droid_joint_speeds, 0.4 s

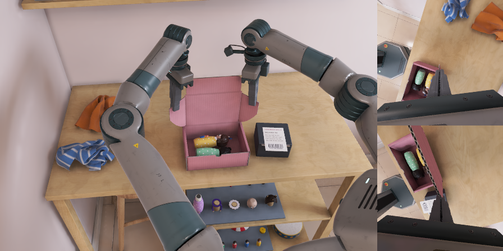R joints 105 -3 -90 44 -80 105 -12, 720 24 995, -4 -8 -100, 87 -50 0, 2. L joints 107 31 -94 65 99 -105 -28, 723 298 997, -4 7 -100, 88 47 0, 2. Torso joints 561. Base. Camera -142 328 1768, 70 -6 -71, -10 -99 -1

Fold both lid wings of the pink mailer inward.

[0.00, -0.01, 0.01, 0.05, 0.11, -0.02, 1.25, 1.00, 0.02, 0.02, -0.01, 0.09, 0.15, 0.01, 1.25, 1.00, 0.000, 0.000, 0.000, 0.000]
